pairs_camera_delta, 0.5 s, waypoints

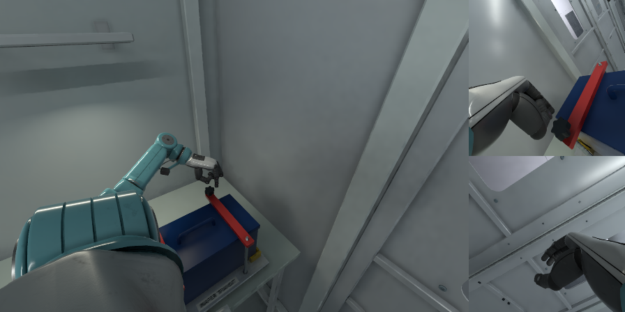R 567 500 26, 53 72 44, 75 -64 14, 30, tips 15 24 124, 21 69 125, 4 69 125. L -68 103 733, 33 83 45, -94 30 14, 0, tips 21 -44 80, 17 -48 124, 6 -43 75. Base. Head 57 33. Camera 1460, 0 -84 -54

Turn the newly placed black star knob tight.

R: position x=+0 y=+0 z=+0 thumb thumb_x=+0 thumb_y=+0 thumb_z=+0 middle middle_x=+0 middle_y=-1 middle_z=+0 | L: position x=-8 y=+19 z=+9 rotation rx=+0.0 ry=+0.0 rz=+0.0 thumb thumb_x=+0 thumb_y=+0 thumb_z=+0 index index_x=+0 index_y=+1 index_z=+0 middle middle_x=+0 middle_y=+0 middle_z=+0 | base forward=+0 left=+0 turn_left=+0.0
